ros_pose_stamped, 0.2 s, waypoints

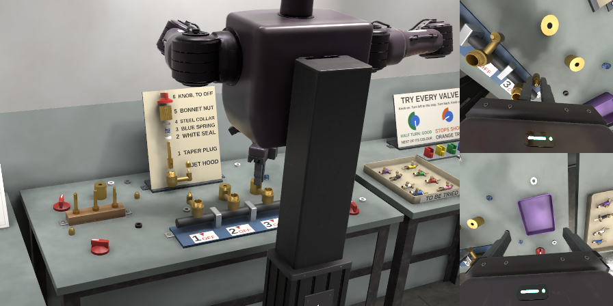R 395 -386 174, 0 0 -100, -10 -100 0, 110. L 323 -105 96, 0 0 -100, 71 -71 0, 16. Base. Camera -1121 742 896, 82 -42 -40, -43 -90 6
right_pose: {position: {x: 0.3949, y: -0.3858, z: 0.1738}, orientation: {x: 0.999, y: -0.049, z: -0.001, w: 0.001}}
right_gripper: {position: 0.1100}
left_pose: {position: {x: 0.3226, y: -0.1049, z: 0.0965}, orientation: {x: -0.924, y: -0.383, z: 0.001, w: 0.001}}
left_gripper: {position: 0.0163}
base: {forward: 0.0000, left: 0.0000, turn_left: 0.000}

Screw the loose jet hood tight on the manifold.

right_pose: {position: {x: 0.3951, y: -0.3858, z: 0.1736}, orientation: {x: 0.999, y: -0.049, z: -0.001, w: 0.001}}
left_pose: {position: {x: 0.3227, y: -0.1055, z: 0.0966}, orientation: {x: -0.941, y: -0.339, z: 0.001, w: 0.001}}
left_gripper: {position: 0.0270}
base: {forward: 0.0002, left: 0.0002, turn_left: 0.000}
